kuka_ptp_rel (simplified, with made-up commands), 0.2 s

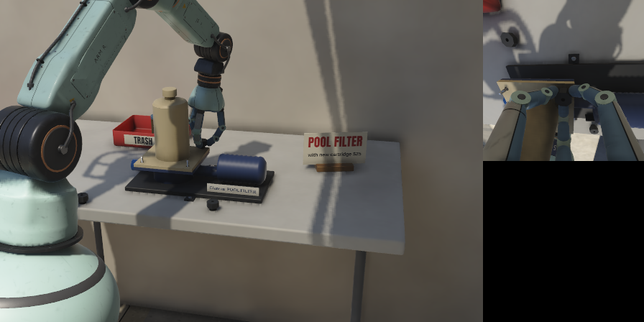R joints 3 33 83 8 59 102, 527 -3 853, -8 11 -99, -35 -93 -8, 21, tips 0 -18 146, 17 9 146, -17 10 146. Torso joints 192. Base. Camera -736 -735 1389, 83 41 -38, 44 -90 -1

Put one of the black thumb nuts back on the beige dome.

GRIP(7.4)
SET_thumb({thumb_x 0.0, thumb_y -12.3, thumb_z 6.9})
SET_index({index_x 14.9, index_y 6.0, index_z 8.9})
SET_middle({middle_x -14.1, middle_y 9.0, middle_z 10.5})
